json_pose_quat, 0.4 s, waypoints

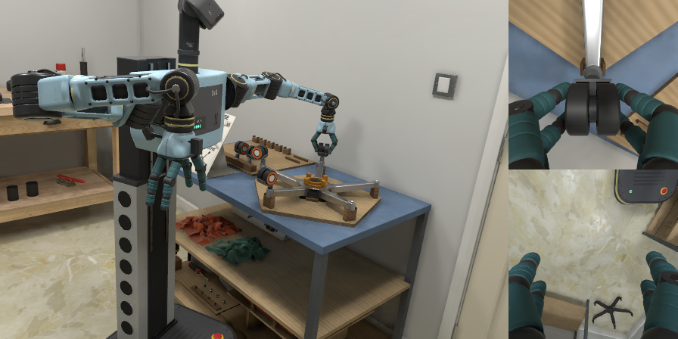R 324 -399 1060, 0 0 -100, 0 100 0, 112, tips 19 -66 131, 19 66 131, -19 66 131, -19 -66 131. L 267 758 899, -1 5 -100, -97 -23 0, 42, tips 18 28 130, 19 -30 131, -19 -29 131, -19 29 131. Base. Camera 840 -1088 1398, -42 85 -31, 88 46 7
{"right": {"position": [0.324, -0.399, 1.060], "rotation": [0.001, 0.000, -1.000, 0.001], "gripper": 0.112, "thumb": [0.019, -0.066, 0.131], "index": [0.019, 0.066, 0.131], "middle": [-0.019, 0.066, 0.131], "ring": [-0.019, -0.066, 0.131]}, "left": {"position": [0.267, 0.758, 0.899], "rotation": [0.017, -0.785, 0.618, 0.022], "gripper": 0.042, "thumb": [0.018, 0.028, 0.130], "index": [0.019, -0.030, 0.131], "middle": [-0.019, -0.029, 0.131], "ring": [-0.019, 0.029, 0.131]}, "base": [0.000, 0.000, 0.000]}

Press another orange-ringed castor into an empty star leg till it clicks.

{"right": {"position": [0.324, -0.400, 1.060], "rotation": [0.001, 0.000, -1.000, 0.000]}, "left": {"position": [0.267, 0.758, 0.902], "rotation": [0.018, -0.786, 0.618, 0.021], "gripper": 0.044, "thumb": [0.018, 0.031, 0.130], "index": [0.019, -0.032, 0.131], "middle": [-0.019, -0.032, 0.131], "ring": [-0.019, 0.031, 0.131]}}
